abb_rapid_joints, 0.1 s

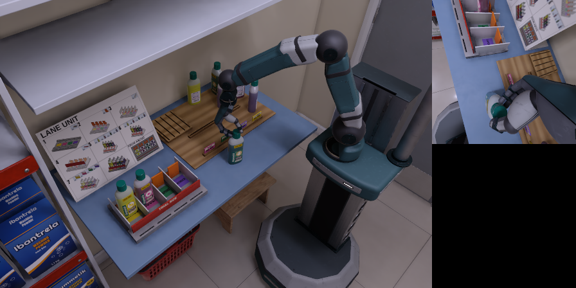R joints 57 17 109 54 4, 301 -333 1029, -30 52 -80, 40 -69 -60, 33, tips 15 17 125, 21 66 125, 4 65 125. Torso joints 647. Base. Camera 1045 350 2022, -47 -50 -72, -73 68 1
MoveAbsJ [56.5,17.3,108.9,53.9,3.5], vmax, fine, tool0;
g_MoveTo 33.3;
Set_thumb [15.1,17.1,124.5];
Set_index [20.6,65.7,125.0];
Set_middle [3.7,65.0,125.3];
Set_torso [646.9];
Set_base [0.0,0.0,0.0];

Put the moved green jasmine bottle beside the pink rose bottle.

MoveAbsJ [56.5,17.2,109.1,53.5,3.2], vmax, fine, tool0;
g_MoveTo 30.5;
Set_thumb [15.1,17.4,124.5];
Set_index [20.6,65.6,125.0];
Set_base [0.1,0.0,0.0];
